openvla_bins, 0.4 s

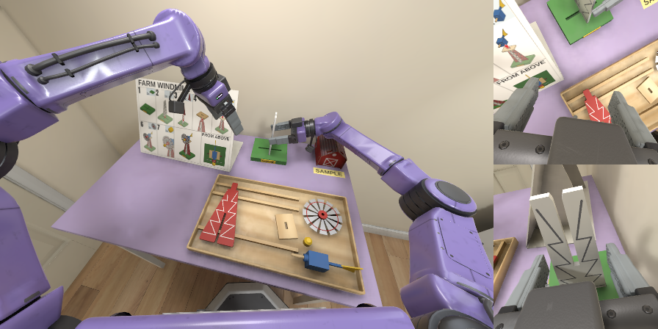R 107 -122 662, -93 8 36, 19 -73 66, 78. L -57 -124 472, 30 47 83, 62 56 -55, 94. Base. Camera 515, 0 -67 -74

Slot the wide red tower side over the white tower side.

166 109 88 121 149 118 254 126 176 131 95 88 117 255 128 128 128
